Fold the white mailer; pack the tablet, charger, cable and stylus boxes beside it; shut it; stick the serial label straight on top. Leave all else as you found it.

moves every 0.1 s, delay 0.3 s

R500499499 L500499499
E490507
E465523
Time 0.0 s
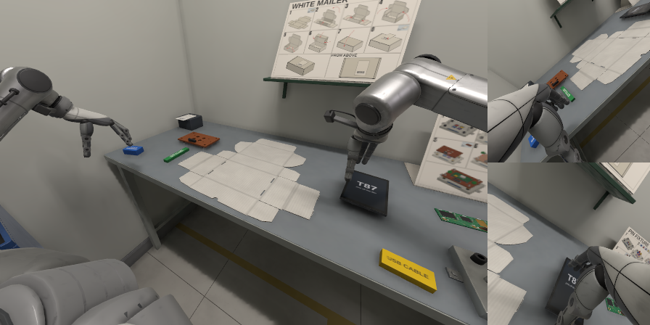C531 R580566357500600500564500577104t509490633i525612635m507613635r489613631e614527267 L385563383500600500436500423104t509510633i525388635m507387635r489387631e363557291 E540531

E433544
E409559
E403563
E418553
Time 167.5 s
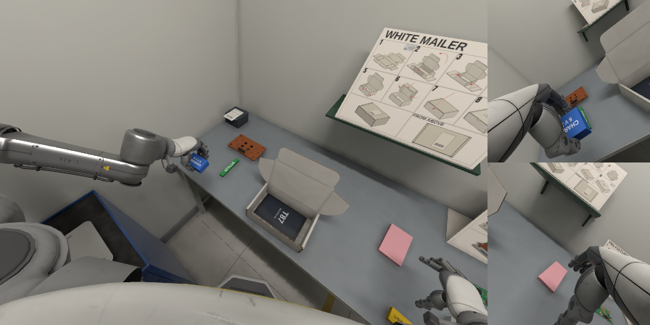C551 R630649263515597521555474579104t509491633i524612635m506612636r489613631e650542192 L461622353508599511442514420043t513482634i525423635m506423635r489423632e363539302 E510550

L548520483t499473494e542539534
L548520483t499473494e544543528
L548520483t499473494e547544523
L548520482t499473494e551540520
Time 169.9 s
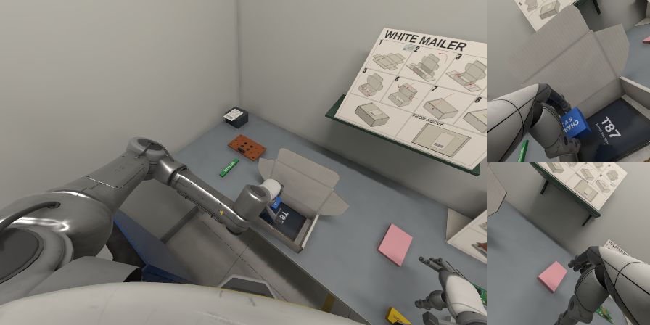C551 R630649263514597521555474579104t509491633i524612635m506612636r489613631e649542192 L529652330508599511442514420043t513482634i525423635m506423635r489423631e427593333 E510550

L507520509t498473494
L506528507t498473494e507512495
L502531502t498473494e504514493
L500532500t498473494e502516490
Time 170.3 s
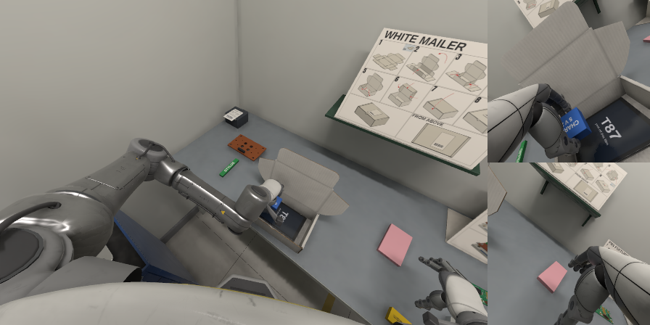C551 R630649263514597521555474579104t509491633i524612635m506612636r489613631e649542192 L530655332508599511442514420043t513482634i525423635m506423635r489423631e427593333 E510550

L498532499t498473494e501516489
L498526499t498473494r500503499
L499517499t498473494
L499508499t497473494
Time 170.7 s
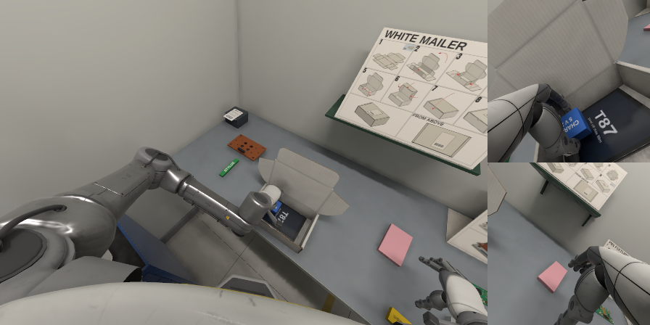C551 R630649263514597521555474579104t509491633i524612635m506612636r489613631e649542192 L532669333508599511442514420043t513482634i525423635m506423635r489423631e429599329 E510550

Lt497473494
Lt497473494
Lt497473494
L499499500500501500500t497473494
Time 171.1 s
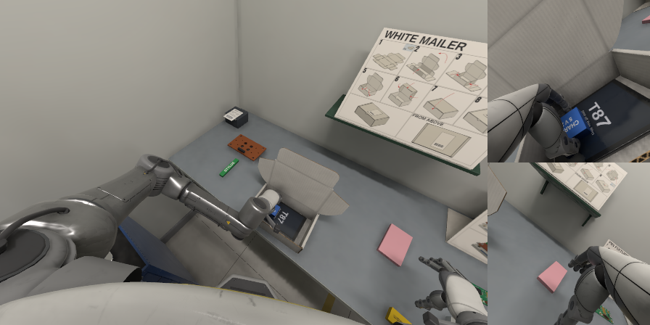C551 R630649263514597521555474579104t509491633i524612635m506612636r489613631e649542192 L531676333508599511442514420043t513482634i525423635m506423635r489423631e430604326 E510550

Lt497473494
Lt497473494
Lt497477495i499512497m500506498r500503500
Lt499490498i500505499m500503499r500501500
Lt500501500i500499500m500499500r500500499
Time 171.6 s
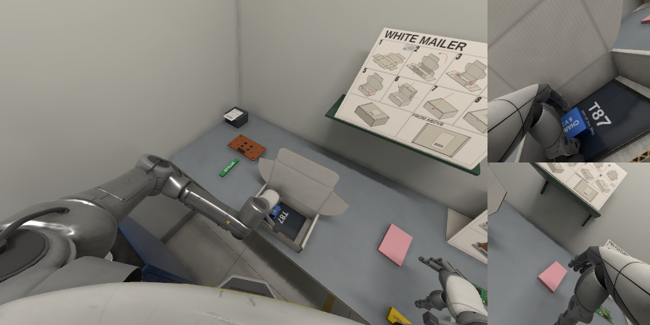C551 R630649263514597521555474579104t509491633i524612635m506612636r489613631e649542192 L532676333508599511441514420043t513482634i525423635m506423635r489423631e429604326 E510550

Lr500499500
Li500499500m500499500r500499500
Lt500499500i500499500m500499500r500499500
Lt500501500i500498500m500498500r500498500
